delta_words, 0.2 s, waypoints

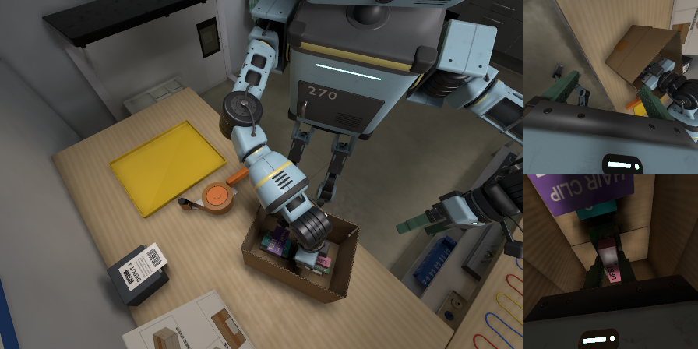R 148 704 153, 19 98 -8, 41 -1 91, 25. L 371 537 176, -47 88 -6, -88 -47 -11, 108. Base. Camera 782, 0 85 52, 100 0 0

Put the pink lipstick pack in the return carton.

R left 1 down 7 away 1 tipaway 0 close 5 L left 1 down 1 tipaway 0 B500500500
